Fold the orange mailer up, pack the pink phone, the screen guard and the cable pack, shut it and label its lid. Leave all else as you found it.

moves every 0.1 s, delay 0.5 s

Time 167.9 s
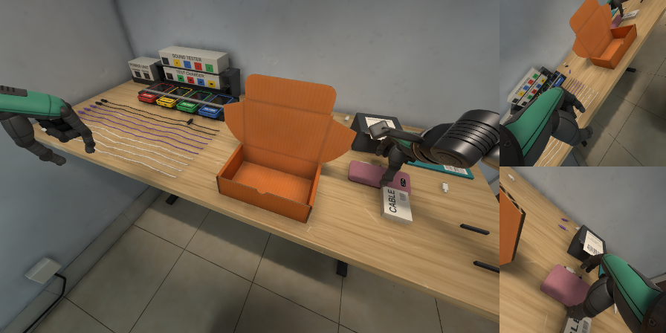C545 R583584339505599513535486593081t515498624i524594625m507594625r490541566l478539559e624548241 L418558320500600500425500433018t515476624i515429626m506457574r490459566l478461560e382563244 E500531

hold
hold
R501501500500501500500t500505500i500495500m500495500
R501502500
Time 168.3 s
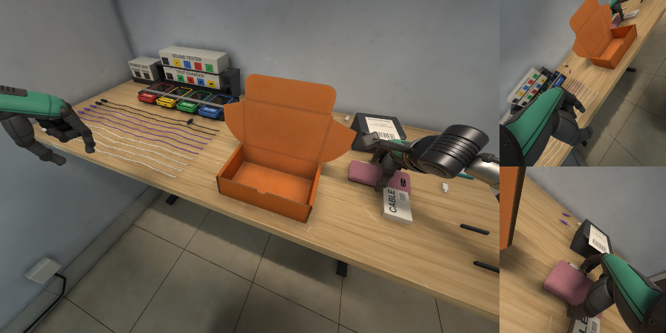C545 R584591340505599513537486592081t515498624i524594625m507594625r490541566l478539559e623551241 L418558320500600500425500433018t515476624i515429626m506457574r490459566l478461560e381563244 E500531

R500502501500500500500i500495500m500495500
R500502501t500506500i500495500m500495500
R501502501500500500500t500506500i500494500m500495500
Rt500507500i500495500m500495500
Rt500507500i500495500m500495500
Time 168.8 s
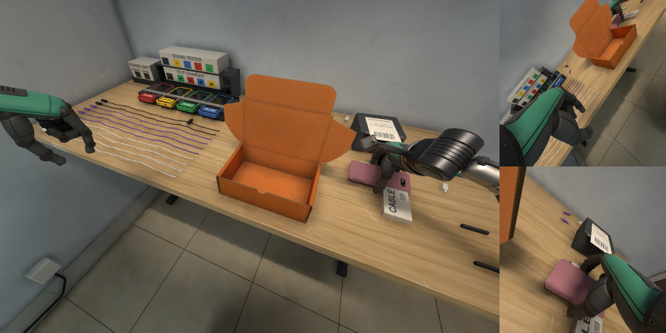C545 R584592340505599513537486592081t515498624i524594625m507594625r490541566l478539559e623551241 L418558320500600500425500433018t515476624i515429626m506457574r490459566l478461560e382563244 E500531

R500501500t500502500i500499500m500495500
Rt500506501i500498500m500499500
Rt501511501i499496500m500497499r500500498l501501498
Rt501516501i499494500m500495499r500500497
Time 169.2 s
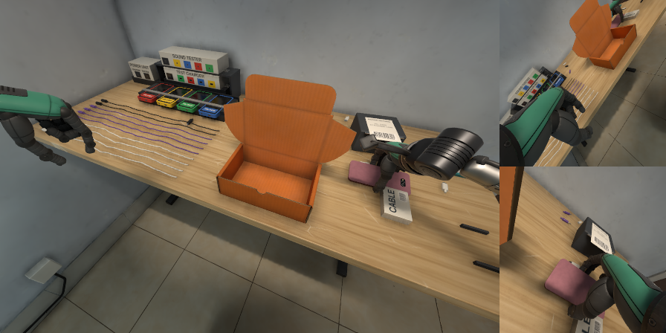C545 R584592340505599512537487592071t515501624i524587625m506587625r490541566l478539559e623551242 L418558320500600500425500433018t515476624i515429626m506457574r490459566l478461560e382563244 E500531

Rt501515500l501500497
Rr500500497l501500497
Rr500500497
R500501500l500500498
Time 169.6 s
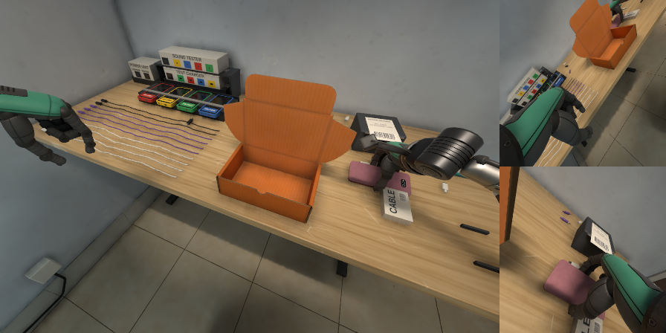C545 R584592340505599512537487592067t515502624i524585625m507584626r490541566l478539559e623551241 L418558320500600500425500433018t515476624i515429626m506457574r490459566l478461560e382563244 E500531

R499500497502500499500r500500497l500500498
R497499493503500499500
R495499488503500499500t501512500i500493500m499494499r500501497l500501498
R494500486
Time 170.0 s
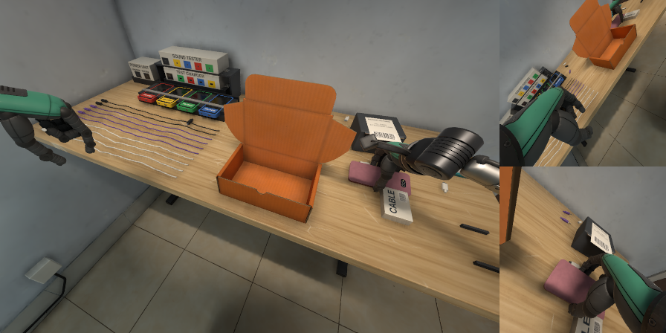C545 R584592340505599512537487592066t515504624i524584625m507585625r490541563l479539556e623551242 L418558320500600500425500433018t515476624i515429626m506457574r490459566l478461560e382563244 E500531

R494500485
R494500486m500493499r500501498l500501499
R495501487499500500500
R495501488
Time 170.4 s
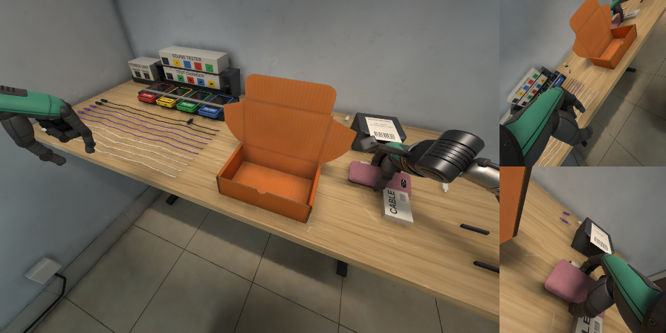C545 R583592338505599514537486592065t515505624i524585625m507585625r490540559l479540554e624550240 L418558320500600500425500433018t515476624i515429626m506457574r490459566l478461560e381563244 E500531

R497501491497500501500
R498502494496500502500
R499502497496500502500
R499502498496500502500
